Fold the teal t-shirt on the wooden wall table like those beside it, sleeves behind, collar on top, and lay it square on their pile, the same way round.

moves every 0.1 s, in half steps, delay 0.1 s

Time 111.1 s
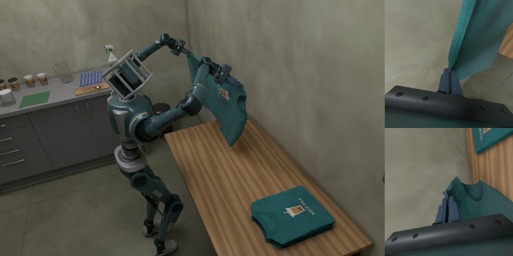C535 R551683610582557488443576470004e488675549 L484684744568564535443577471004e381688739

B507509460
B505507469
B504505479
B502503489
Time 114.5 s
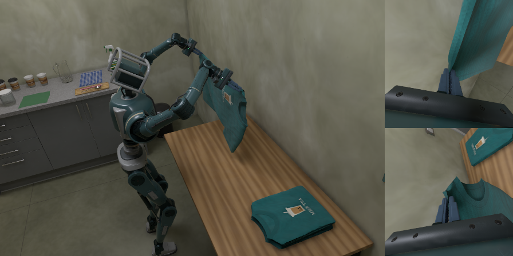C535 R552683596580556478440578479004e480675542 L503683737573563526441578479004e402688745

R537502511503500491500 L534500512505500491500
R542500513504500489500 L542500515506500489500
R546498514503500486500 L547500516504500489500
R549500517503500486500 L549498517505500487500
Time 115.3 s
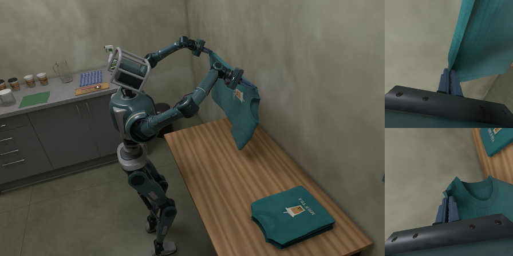C535 R571683603588543481454587484004e485679552 L522684744583548529454588484004e411691743

R545500516505500487500 L547498516507500487500
R544500513505502487500 L545500516504500489500
R544500513505500487500 L543500517504500489500
R542500513502500488500 L539500516504500489500
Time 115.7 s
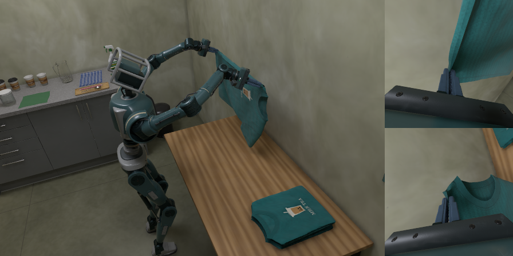C535 R580684606591536482461591487004e487681556 L531684747586541530461591487004e415692741

R540502514501500490500 L538500513504500489500
R538500513504500489500 L537500515504500489500
R537500511504500489500 L537502515503500491500
R535502510503500491500 L535502514503500491500
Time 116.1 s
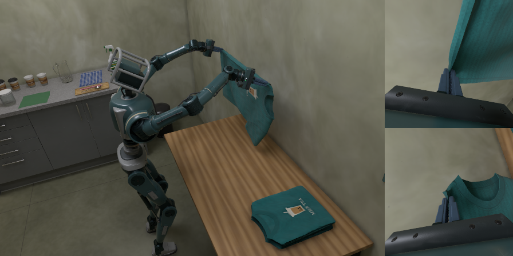C535 R589684609594529483469594489004e489684563 L540684750589533531468594489004e421694739

R536504513503500491500 L536504513503498491500
R536508513503500491500 L535508514503498491500
R536512513503500491500 L535512514503500491500
R535512510503500491500 L535514514503500491500
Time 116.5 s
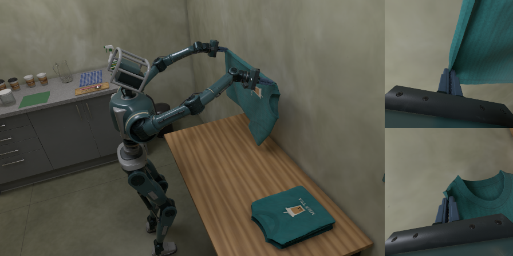C535 R597685612596524484475596491004e491687570 L548685753591527532475596491004e426696735

R532516511501500490500 L531514513503500491500
R528516510501502490500 L528518510503500492500
R525520507503502492500 L522520510503498492500
R516520503 L517520506
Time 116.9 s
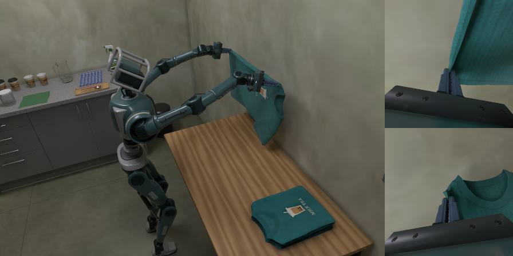C535 R604688615597517484481598493004e492692578 L555688755593521532481598493004e432699732

R508520501501500498500 L509520505
R499522497500500500500 L498522499
R491526497499500504500 L488526498499500504500e482506515
R481530493497500508500 L479530495497500508500e474500520
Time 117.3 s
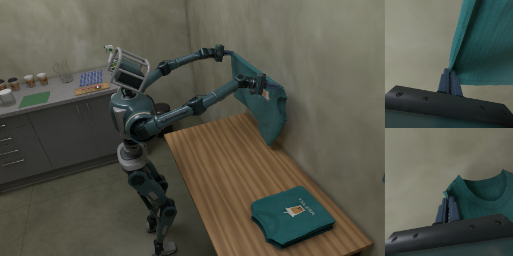C535 R606693615597516484483598494004e493695579 L557693756593519533482598494004e433702732

R474532491497500509500 L473532493497500509500
R469538487497500509500 L470538489496500511500
R465542486496502511500 L466542488496500511500
R459548484495502513500 L458548485495500513500
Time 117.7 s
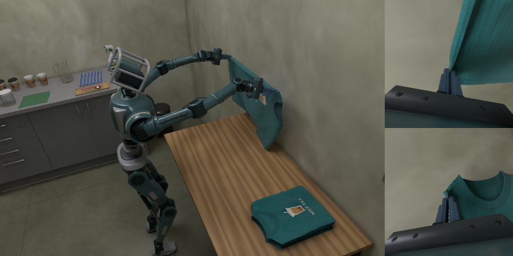C535 R601700614596522484477597491004e494695571 L552701754591525532476597492004e427702736

R453552482497500516500 L451552483495500515500
R446556479496500518500e496492452 L445554481495500515500
R440558479494502517500 L440558479494500517500
R436560478493502519500 L436562478493500519500
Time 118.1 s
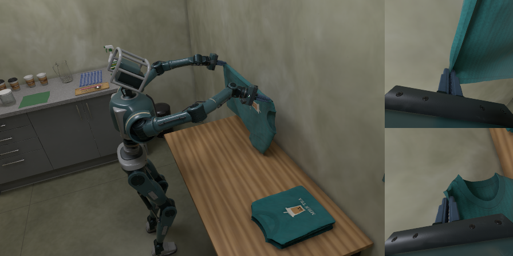C535 R591712610594531483467594488004e493694560 L542711751588536531466593488004e419705742

R434564477493500519500 L434564477493500519500
R432564476493500519500 L432564476493500519500
R430566476493500519500 L430564476493500519500
R430564476493502519500 L430566476493500519500
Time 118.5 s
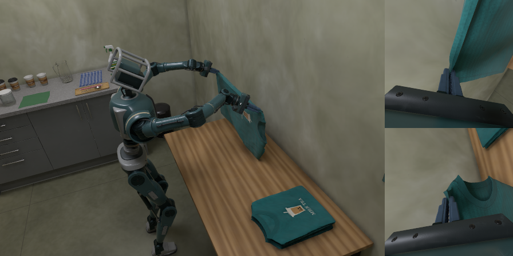C535 R577725605589542482455588484004e492695550 L528725746583548529455588484004e409708748

R432566476493502519500 L432566476493500519500e459508513
R434564477493500519500 L434564477493500519500e460506511
R436562478494500517500 L436560476494500517500e465508509
R436562478494502517500 L438560476494500517500e465514509
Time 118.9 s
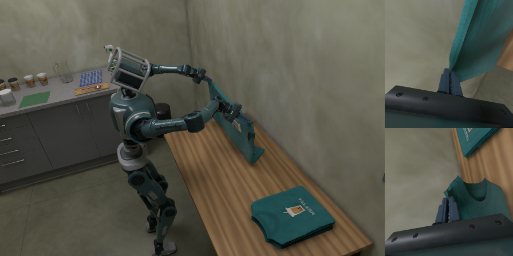C535 R561740600582553479443580479004e490698541 L512741740575561526442579480004e398711751

R438562478494502517500 L440562479494500517500e463512508
R438562478494500517500 L440562479495500515500e468512506
R438562478495500515500 L438560478497500516500e468514506
R438560478495500515500 L438560478495500515500e471510503
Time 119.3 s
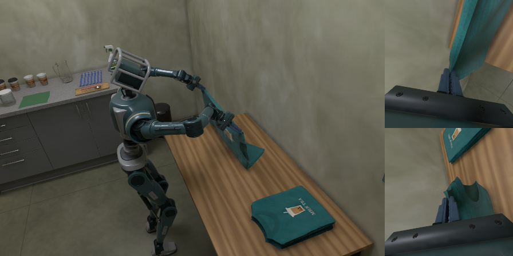C535 R548754595575562477434571477004e489701537 L498754736567570524434571477004e391714753

R438562478495500515500 L438562478495500515500
R440560479495500515500 L438560478495500515500
R440560479495502513500 L438560478495500515500
R440560479495502513500 L440560479495500513500
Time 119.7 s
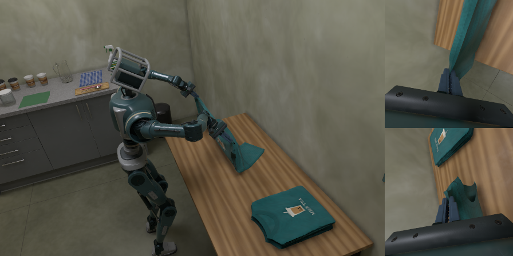C535 R536765591569568475428564474004e488704534 L487765732560577521427564475004e385715753

R440558479495500513500 L441558480495500513500
R440558479495500513500e499514491 L441556480495498513500
R441556480496500511500 L441556480496498511500
R443556480496500511500 L443558480496500511500
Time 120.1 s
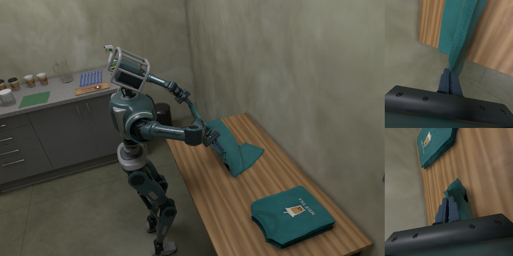C535 R523778586562573472422556472004e488709532 L474778727553583519422556472004e380718753

R444556478496500511500 L445556481496500511500
R443558480496500511500 L443556480496500511500
R443558480497500509500 L443556480497500509500
R445556481497500509500 L445556481497500509500
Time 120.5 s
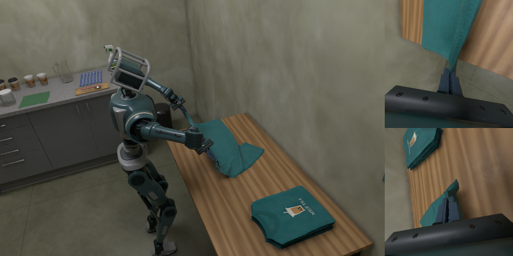C535 R510791582556577470418549471004e488714532 L461790723546587516418549471004e375721753

R445554481497500509500 L445556481497500509500
R447554482497500509500 L445554481497500509500
R447552482497502508500e504528508 L449550482497500508500
R449548482497500508500e502526511 L451548483497500508500e496504501
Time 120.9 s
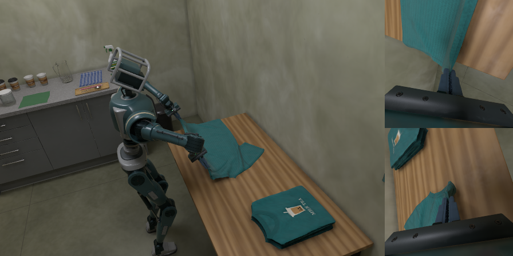C535 R497804577551580468414542470004e488723533 L448804718539591514414542470003e371723752

R453544484497500508500 L453546484497500508500e500502500
R455542484498500506500 L455540482498500506500
R457538485498500506500 L457536485498500506500
R460532486 L460532486498500506500
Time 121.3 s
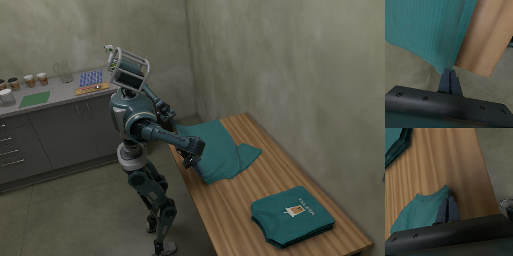C535 R487814574547582467413538469004e488729535 L438814714535593513412537469003e370725752

R466526488499500504500 L466528488
R472522490499500504500 L474524491499500504500
R478518490 L477518492
R484514492499500502500 L483512494
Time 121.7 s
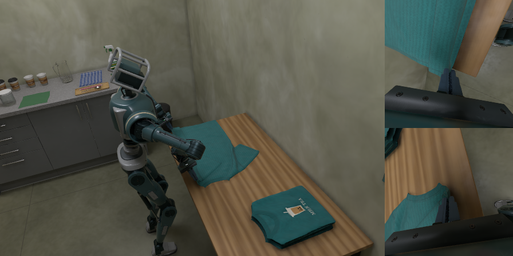C535 R481819572545583466412535469004e488733535 L432819712533594512412535469003e370726752

R487510495 L487508495
R491506497 L491506497499500502500
R494504498 L494504498
R496502499499500502500
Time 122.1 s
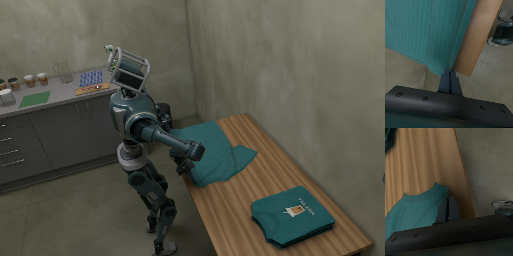C535 R478821570545583466412535469004e487736536 L429821711532594511411534469003e370726752

hold
hold
hold
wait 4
R497500497499500502524 L494502498499500502525
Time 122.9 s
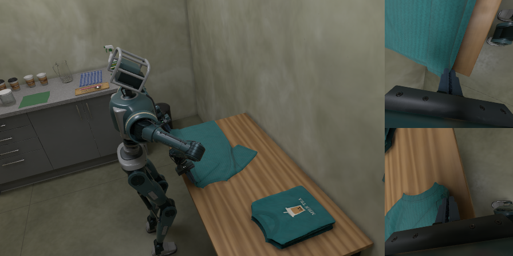C535 R477821570544583466411534469004e487735536 L428821711532594511411534469003e370726752

R491500495499500504500 L491504497499500504500
R489500496498502506500 L486504497498500506500
R486500497497502509500 L487502495497500508500
R490498499496500511500 L489498496496500511500
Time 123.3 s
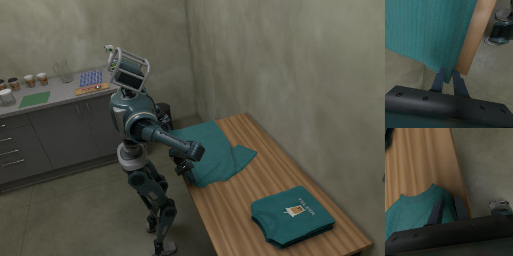C535 R476821570541584465410531469028e487735535 L426822711529595510410531469026e369726752

R492494497496500511500e496496488 L494494498496500511500
R496494499497500508500e493500483 L498494499497500508500
R498494499498500506500e493502485 L499494497498500506500
R499492502500500506500 L500490500498500506500
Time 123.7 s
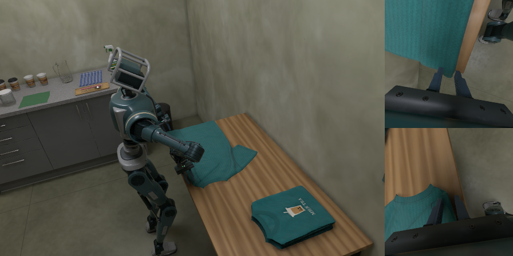C535 R474820569535586463408524468028e486735533 L425821710523597508408524468028e369726752

R499488504499500508500 L502486501497500508500
R500482506499500510500 L502482501496500511500
R499478508500500513500 L500478500495500513500
R499474510501500515500 L500474500495500515500
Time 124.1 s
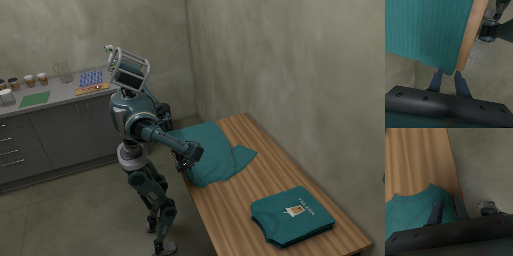C535 R474816570528588462407516468028e486732531 L425817710514599505407515467028e369724752

R499470510500498519500 L502470501494500517500
R504468514500492517500 L506466502495500515500
R509466518501486515508 L511464504494500511508
R524464523504480514500 L521462507497500508500
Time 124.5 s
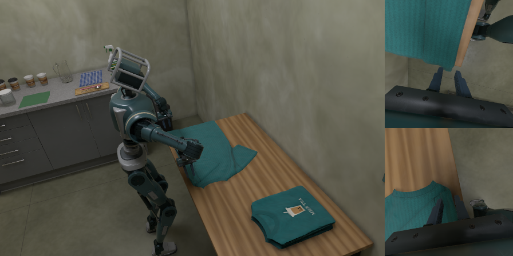C535 R475809573519591464407504463030e486726529 L426809710504600501406504467034e370722752

R537462528504476512500 L534464512499500504500
R552464533505474510500 L546464514499500502500
R561466536507474511500 L554466517499500502500
R569466539507476511500 L557468518499500502500e545488503
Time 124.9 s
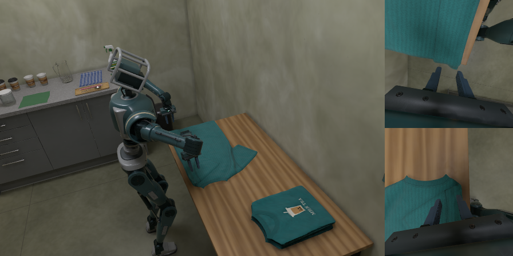C535 R485801580517594471416499446036e486719528 L436801713502600500406502467036e375721753

R571466540506474508500 L559468519499500502500e546488501
R568468541504470506500 L559468519e542488502
R566470542503468503500 L555470517499500502500e538492501
R568470543501466498500 L557470520
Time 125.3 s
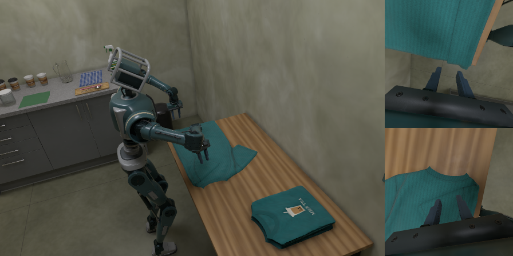C535 R498795588518596477427496431036e487715530 L447795717501600500406500467036e382719753

R570468543499462496500e512476525 L559470519
R571470544499462496500e512476527 L561470519
R575470547501462496500e511480529 L563470520
R578472549502462494500 L563470520
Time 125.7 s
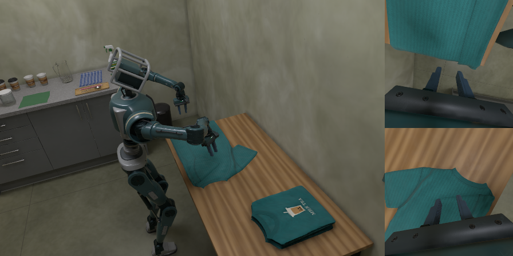C535 R515788599526595484452498412036e491709538 L461788721500600500406500467036e394717752

R580472549500462494500 L565470521
R584472551500462494500 L567472521
R585472553501460496500 L571474523
R589472554501460496500 L572474525
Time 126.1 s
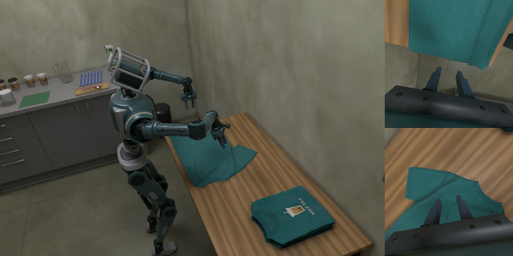C535 R533781610533594493479500402036e493708545 L476781726500600500406500467036e405716750

R591474555500462494500 L572474523
R590476557500464494500 L574474524
R591478555499464496500 L572476523e559490472
R585478553501466496500 L568478524e557486469
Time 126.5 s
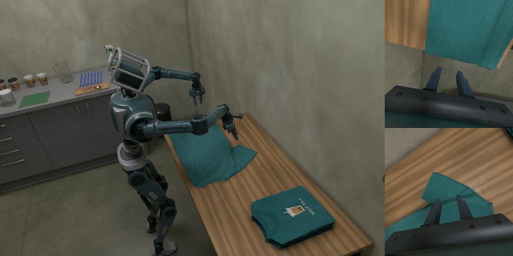C535 R553776622537593502506500400036e496709557 L492776731500600500406500467036e417714744

R576482548501470496500 L562482522
R565486540499474496500 L553486518
R558488535499478496500 L546488514
R545492528501484496500 L537490511
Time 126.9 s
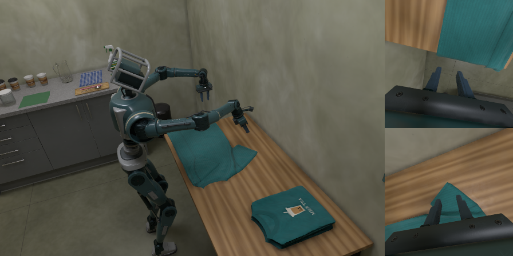C535 R566772631538592509524500403036e497711567 L503772734500600500406500467036e426713739

R536492523501488496500 L528492510
R524494515501490498500 L519496507
R514496509 L511498504
R508500503500498500500 L506498502
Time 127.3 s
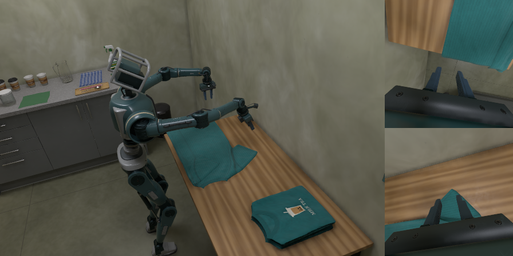C535 R573771635538591513533500405036e496714578 L508771736500600500406500467036e433713734

R502500501
hold
hold
hold
R500508500e500504500 L500508500e500508500
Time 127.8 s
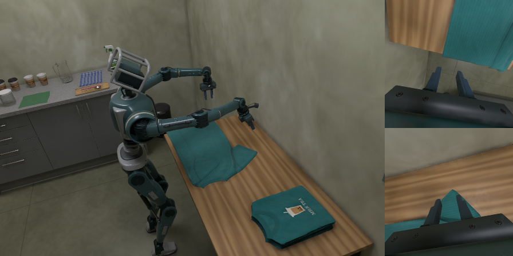C535 R573771635538591513533500406036e496715578 L509771736500600500406500467036e433713734

R500520500e500516500 L500520500e500520500
R500534500e500530500 L500534500e500532500
R500544500e500540500 L500544500e500540500
R500552500e499546502 L500552500e500546500
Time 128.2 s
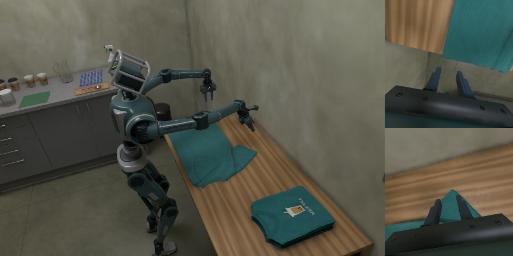C535 R573776635538591513533500406036e496718578 L509776736500600500406500467036e433717734

R500550500e499548502 L500550500e500546500
R500546500e500546500 L500546500e500546500
R500542500e500544500 L500540500e500544500
R500542500e500544500 L500542500e500544500
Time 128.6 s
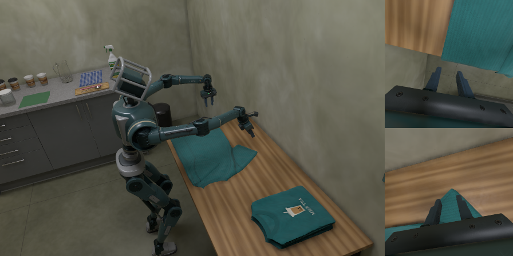C535 R573787635538591513533500406036e496728578 L509787736500600500406500467036e433727734

R500544500e500546500 L500544500e500544500
R500546500e500546500 L500548500e500546500
R500546500e500546500 L500546500e500546500
R500544500e500546500 L500546500e500546500
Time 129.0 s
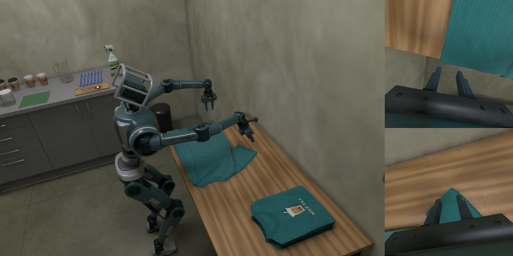C535 R573797635538591513533500406036e496738578 L509797736500600500406500467036e433737734

R500540500e500544500 L500540500e500544500
R500530500e500536500 L500528500e500538500
R500514500e502522501 L500514500
Re502508501
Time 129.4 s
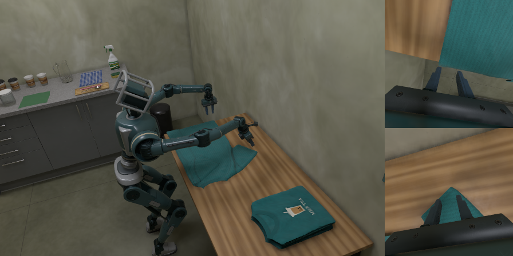C535 R573805635538591513533500406036e496747578 L509804736500600500406500467036e433746734

hold
hold
hold
R500502500
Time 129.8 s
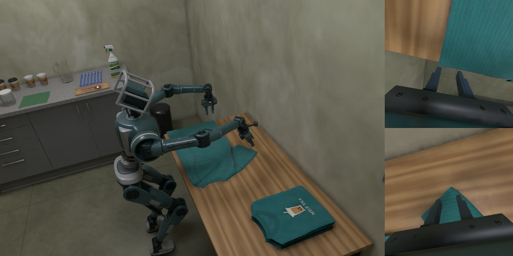C535 R573805635538591513533500406036e496748578 L509805736500600500406500467036e433746734

R500504500 L500504500
R502508501 L500508500
R502514501 L502514501
R502520501 L502520501
R504526501499500502500 L502528501
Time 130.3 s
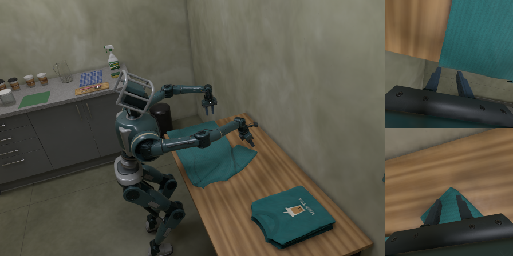C535 R574806635538591513533500406036e496749579 L509806736500600500406500467036e433747734

R504530501 L502534501
R504532501499500502500 L502538501
R506534500 L500536500
R506534502499500502500 L500536500
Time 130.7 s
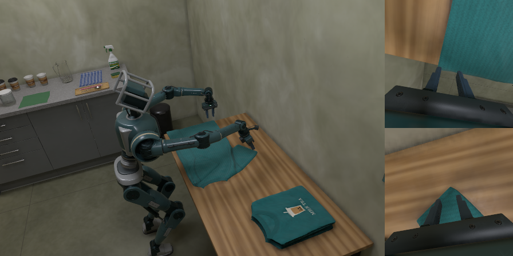C535 R574812635537592513533500405036e495753582 L509813736500600500406500467036e434750733

R504532501 L502536501
R504526501 L502532501
R502522501497500501500 L500524500
R502514501 L502516501
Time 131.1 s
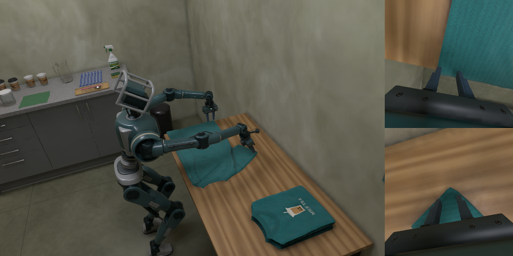C535 R576819636536592513533500405036e494758587 L509821736500600500406500467036e434754732

R502510501 L502510501
L501504498499500502500
hold
L500500500
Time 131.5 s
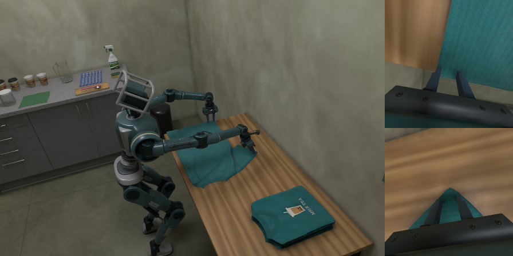C535 R576822636535593512533499406036e493760591 L510823736500600500406500467036e435755731

hold
R500500500 L500502500
R502504501 L499506497
R502508501 L498510495
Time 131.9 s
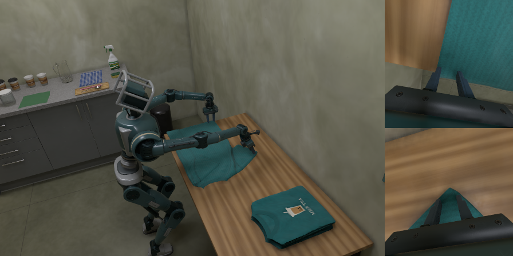C535 R576821636536593512533499406036e493759591 L510823736500600500406499467036e435755731

R501510503 L499510497
R502508501 L500508500
R502506501 L500508500
R502506501 L498508499
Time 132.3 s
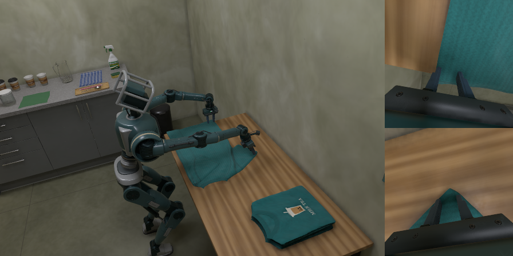C535 R576823636536593512533499406036e491761595 L509825736500600500406500467037e435756731

R502508501
L500508500
R500508500
hold
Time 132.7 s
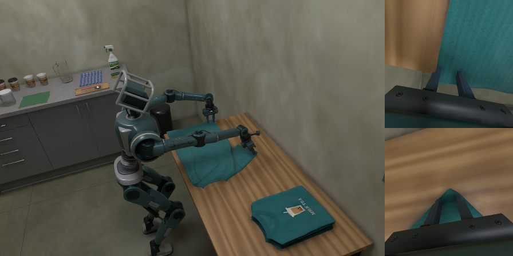C535 R577823636536593512533500406036e490762598 L509825736500600500406500467037e435756731

hold
R500508500500498500500
R500508500501498498500
R500508500502500494500
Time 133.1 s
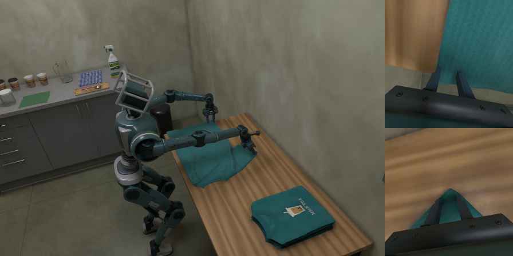C535 R577823636536592513533500406036e491762595 L509825736500600500406500467036e435756731

R501508498503500492500
R501508498503500492500
L500510500
hold
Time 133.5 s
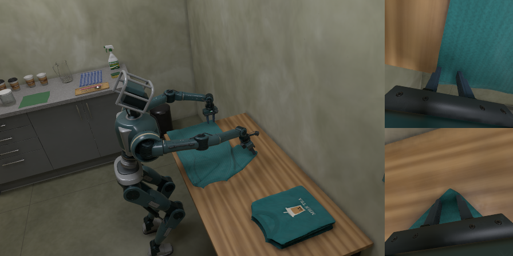C535 R577823636541590515533500406036e494760585 L509825736500600500406500467036e435756731

R500510500500500500500
R500510500500500500492 L500508500500500500490
L500508500500500500490
L500508500500500500495
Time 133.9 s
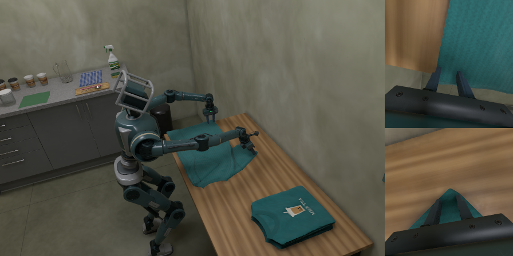C535 R577823636541590515533500406035e494760585 L509825736500600500406500467034e435756731

R501510498 L499510502500500500503
R501510498499500502494 L499508502499500502494
L497508501499500502490
hold
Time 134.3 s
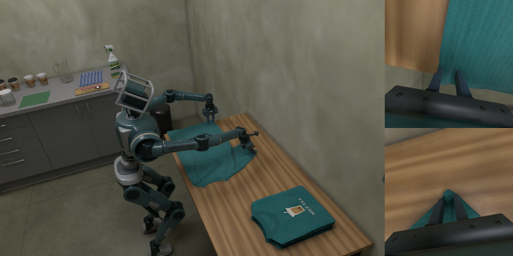C535 R577823636541590515533501406023e494760585 L509825736500600500406500467025e435756731

L500510500500500500503
R501510498498500499493 L500510500500500500496
hold
R501510498499500502500 L499508502
